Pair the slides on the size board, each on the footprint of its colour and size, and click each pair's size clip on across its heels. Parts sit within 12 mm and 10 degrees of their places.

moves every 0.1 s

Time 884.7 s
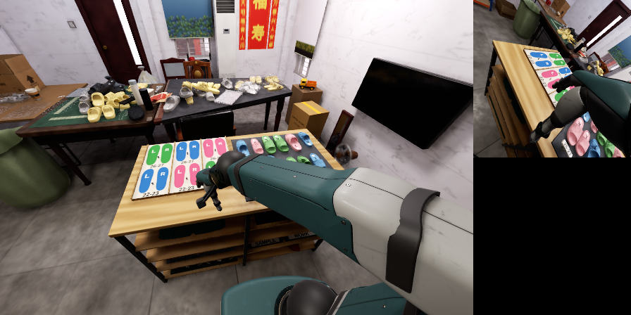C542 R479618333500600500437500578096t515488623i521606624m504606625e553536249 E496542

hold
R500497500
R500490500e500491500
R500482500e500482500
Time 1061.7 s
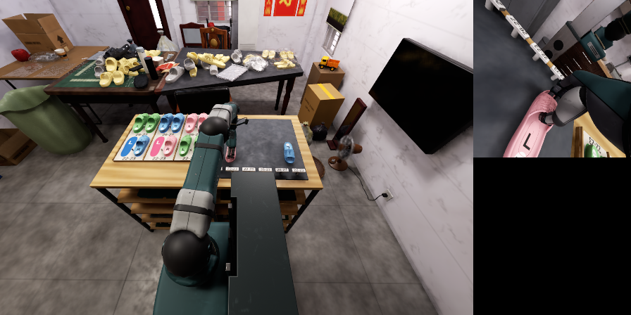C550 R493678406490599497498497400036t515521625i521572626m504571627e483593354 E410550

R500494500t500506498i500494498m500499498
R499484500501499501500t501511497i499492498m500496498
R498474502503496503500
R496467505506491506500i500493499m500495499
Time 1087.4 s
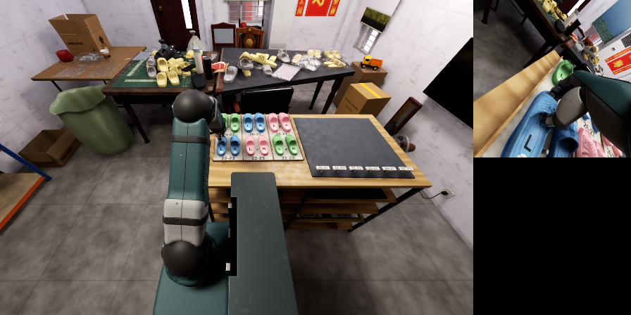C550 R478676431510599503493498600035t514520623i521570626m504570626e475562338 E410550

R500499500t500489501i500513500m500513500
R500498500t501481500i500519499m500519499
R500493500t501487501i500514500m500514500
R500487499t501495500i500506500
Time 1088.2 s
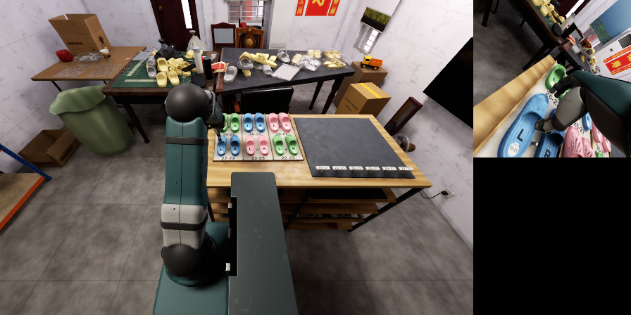C550 R478664426509600503494498600067t515506624i521588626m504588625e475554330 E410550

R493489445499504503500
R492498435498504504500
R492509432498504504500
R493516434499504503500
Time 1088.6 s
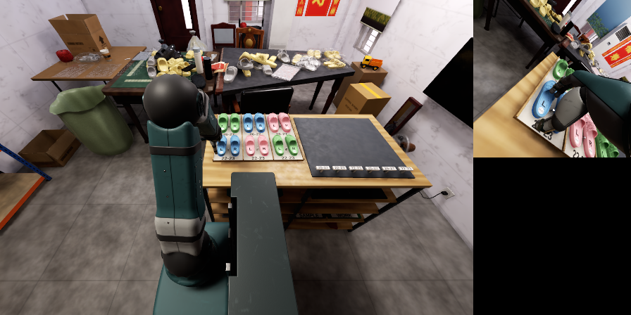C550 R474663401504600502500498600067t515506624i521588626m504588625e474543315 E410550

R494521442498503503500
R495522454498503503500
R497516473
R499508489
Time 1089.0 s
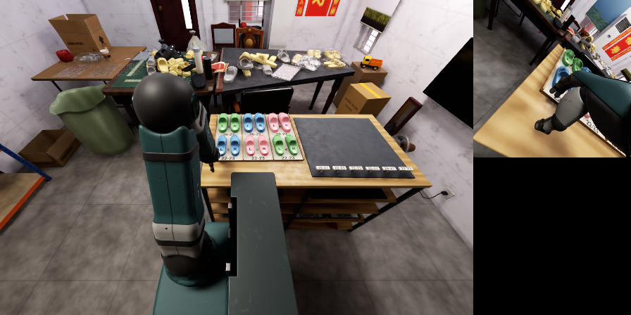C550 R472671381500600500504500600067t515506624i521588626m504588625e473540311 E410550

R500503497
hold
hold
hold
B499500500
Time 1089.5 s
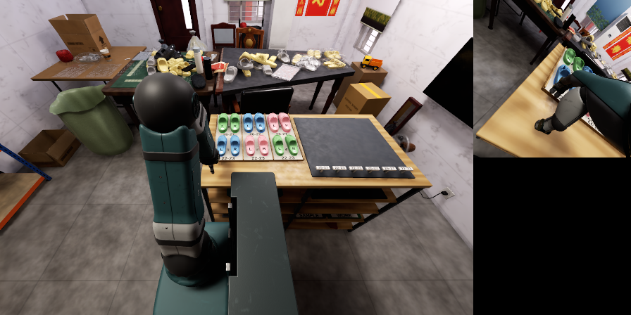C550 R472672380500600500504500600067t515506624i521588626m504588625e473541311 E410550

B493500500
B485500500
B477500500
B470500501
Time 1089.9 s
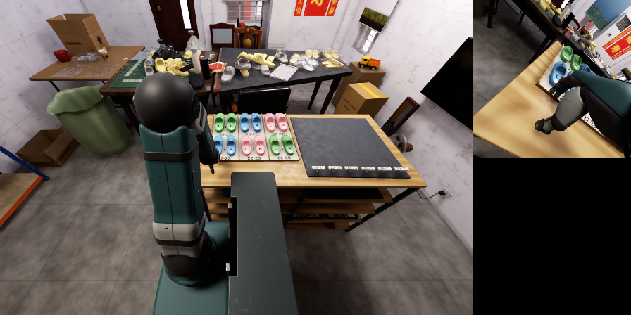C550 R472672380500600500504500600067t515506624i521588626m504588625e472541311 E410550

B463500501
B456500501
B450500501
B445500502
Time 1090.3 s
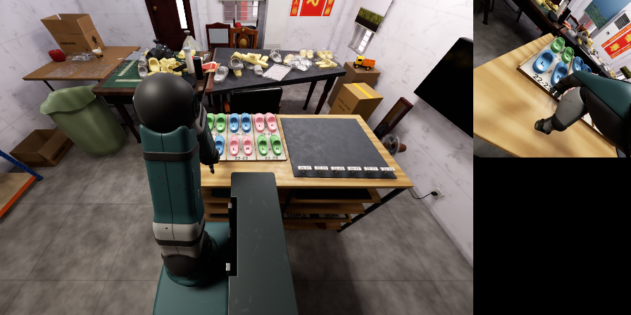C550 R472672380500600500504500600067t515506624i521588626m504588625e470541311 E410550

B440500502
B436500502
B432500501
B430500501
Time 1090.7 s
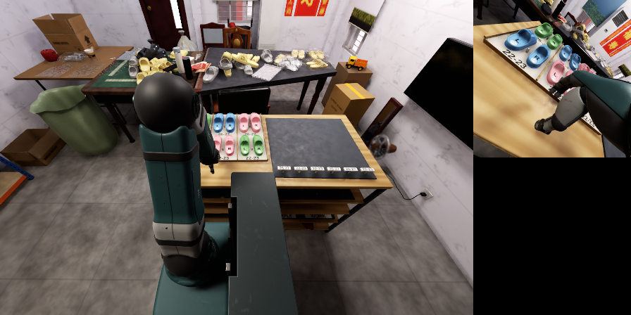C550 R473672380500600500504500600067t515506624i521588626m504588625e470541311 E410550

B428500502
B428500502
B428500502
B429500502
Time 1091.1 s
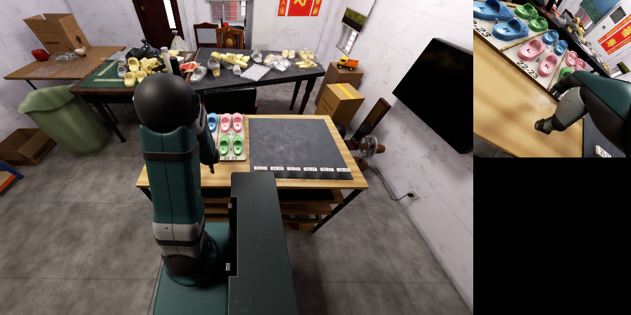C550 R472672380500600500504500600067t515506624i521588626m504588625e469541311 E410550

B430500502
B433500501
B436500501
B441500501
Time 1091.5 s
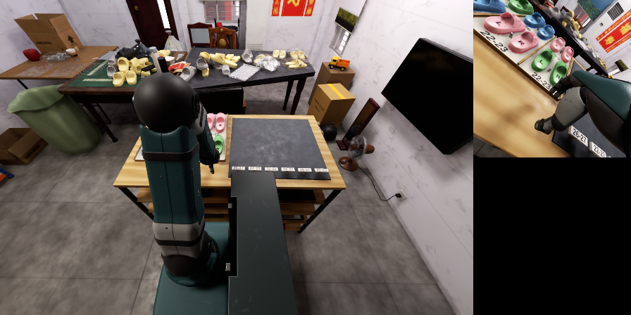C550 R472672380500600500504500600067t515506624i521588626m504588625e470541311 E410550

B445500501
B451500501
B458500501
B465500501
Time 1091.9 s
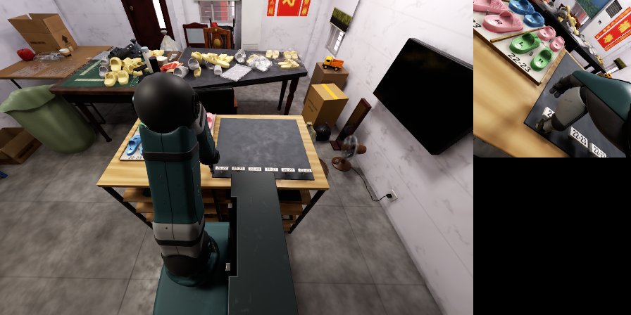C550 R472672380500600500504500600067t515506624i521588626m504588625e471541311 E410550

B471500501
B478500501
B486500500
hold
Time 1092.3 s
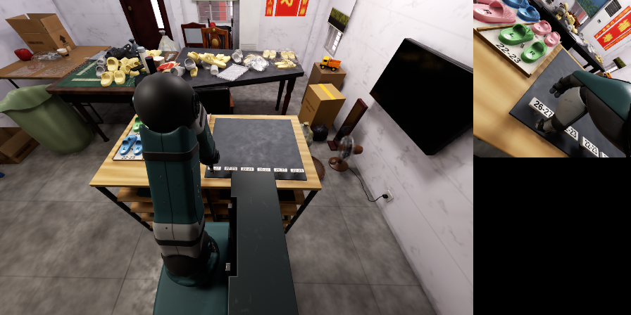C550 R472672380500600500504500600067t515506624i521588626m504588625e472541311 E410550

hold
hold
hold
hold
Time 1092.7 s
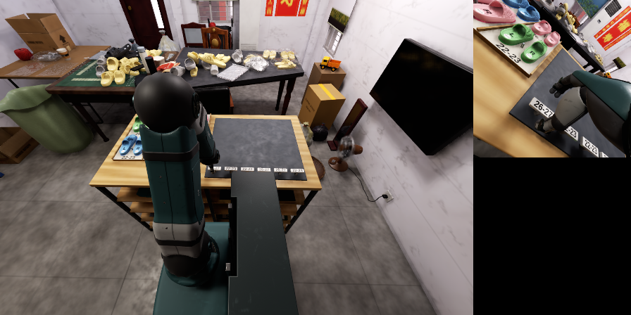C550 R472672380500600500504500600067t515506624i521588626m504588625e473541311 E410550

hold
R500502499t500506500i500496500m500495500
R500504499t500513500i500489500m500488500
R500507499t500513500i500489500m500488500
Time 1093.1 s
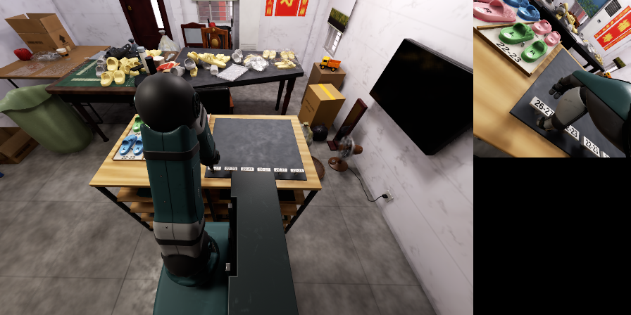C550 R472673380500600500504500600052t515513624i521581626m504581625e473541312 E410550

R500509499t500511500i500488500m500488500
R501509499m500497500
R501506500t500502500i500497500m500499500
R500503500t500501500i500496500m500495500
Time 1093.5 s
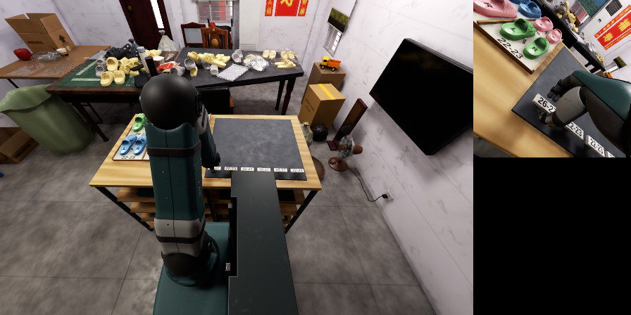C550 R473676380500600500504500600037t515521624i521572626m504574625e473543315 E410550

Rt500503500m500495500
hold
Ri500497500
R500500500t500503500i500495500m500495500
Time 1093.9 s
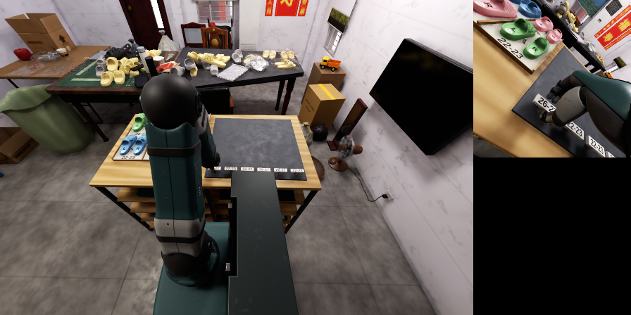C550 R472676380500600500504500600030t515524624i521568626m504569625e473543315 E410550

Rt500504500i500494500
R500501500t500504500i500494500m500495500
Rt500504500i500494500m500495500
Rt500504500i500494500m500495500
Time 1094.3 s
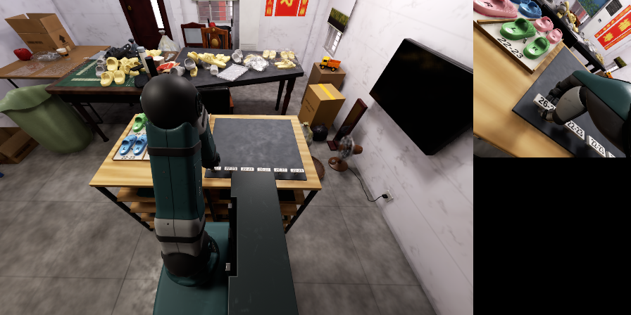C550 R472676380500600500504500600019t515528624i521561626m504563625e473543315 E410550

Rt500504500i500494500m500495500
R500499500t500499500i500499500m500495500
R500493500t500504499i500496498m500499499
R500485503t501512497i500492497m500498498
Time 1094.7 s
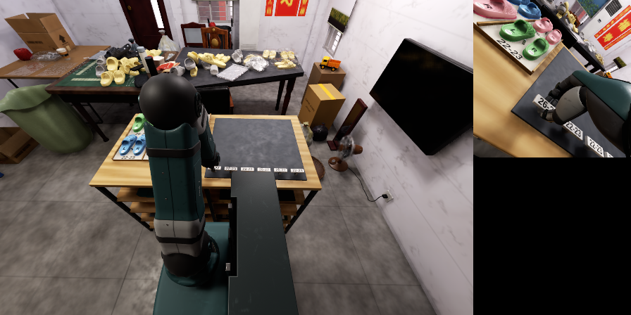C550 R472674380500600500504500600017t515527625i521559626m504560625e473542314 E410550

R500476511500499500500t501519495i499488496m500496498
R500471522t502520494i499488496m500495498
R499472535i499487495m500494498
R498478547500499500500t502519494i500486495
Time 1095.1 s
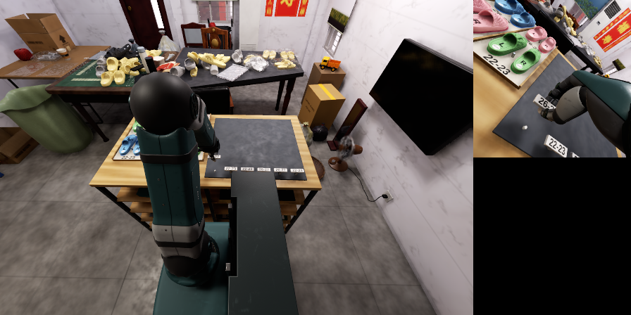C550 R472663392500600500503500600015t515529624i521559626m504560625e473540309 E410550

R498488559
R497496567
R496500569501499500500
R495500569501499500500
